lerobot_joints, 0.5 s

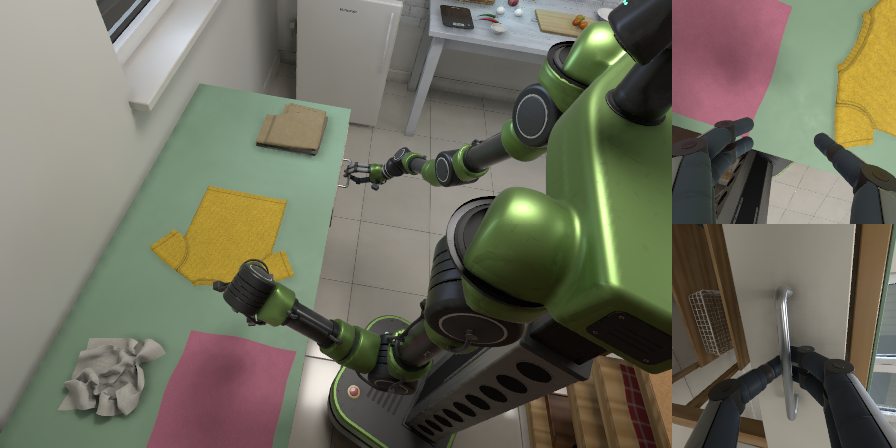R joints 42 22 32 47 -48 -97, 583 -428 48, 88 40 -24, 22 10 97, 0, tips 0 -4 143, 12 4 145, -12 4 145. L joints 16 -2 124 37 -101 127, 452 260 285, 0 0 -100, 63 -78 0, 65, tips 0 42 145, 12 -41 146, -12 -41 146. Torso joints 633. Base. Camera 153 534 1190, 24 -52 -82, -84 -53 9
{"right_j1.pos": 42.2, "right_j2.pos": 22.0, "right_j3.pos": 31.9, "right_j4.pos": 46.7, "right_j5.pos": -48.1, "right_j6.pos": -97.0, "right_grip.pos": 0, "right_thumb_x.pos": 0.0, "right_thumb_y.pos": -3.8, "right_thumb_z.pos": 142.5, "right_index_x.pos": 11.5, "right_index_y.pos": 4.0, "right_index_z.pos": 145.2, "right_middle_x.pos": -11.5, "right_middle_y.pos": 4.2, "right_middle_z.pos": 145.3, "left_j1.pos": 16.3, "left_j2.pos": -2.0, "left_j3.pos": 123.8, "left_j4.pos": 37.3, "left_j5.pos": -100.7, "left_j6.pos": 126.7, "left_grip.pos": 52, "left_thumb_x.pos": 0.0, "left_thumb_y.pos": 41.7, "left_thumb_z.pos": 145.2, "left_index_x.pos": 11.5, "left_index_y.pos": -40.7, "left_index_z.pos": 146.4, "left_middle_x.pos": -11.5, "left_middle_y.pos": -40.7, "left_middle_z.pos": 146.4, "t1.pos": 633.3, "forward.pos": 0.0, "left.pos": 0.0, "turn_left.pos": 0.0}

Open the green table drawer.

{"right_j1.pos": 49.8, "right_j2.pos": 16.5, "right_j3.pos": 40.9, "right_j4.pos": 43.8, "right_j5.pos": -55.1, "right_j6.pos": -99.4, "right_grip.pos": 0, "right_thumb_x.pos": 0.0, "right_thumb_y.pos": 15.2, "right_thumb_z.pos": 130.8, "right_index_x.pos": 11.5, "right_index_y.pos": -11.5, "right_index_z.pos": 136.5, "right_middle_x.pos": -11.5, "right_middle_y.pos": -11.4, "right_middle_z.pos": 136.6, "left_j1.pos": 16.4, "left_j2.pos": -2.1, "left_j3.pos": 123.9, "left_j4.pos": 37.3, "left_j5.pos": -100.7, "left_j6.pos": 126.7, "left_grip.pos": 52, "left_thumb_x.pos": 0.0, "left_thumb_y.pos": 41.9, "left_thumb_z.pos": 145.2, "left_index_x.pos": 11.5, "left_index_y.pos": -41.4, "left_index_z.pos": 146.3, "left_middle_x.pos": -11.5, "left_middle_y.pos": -41.4, "left_middle_z.pos": 146.3, "t1.pos": 633.5, "forward.pos": -0.1, "left.pos": 0.0, "turn_left.pos": 0.0}
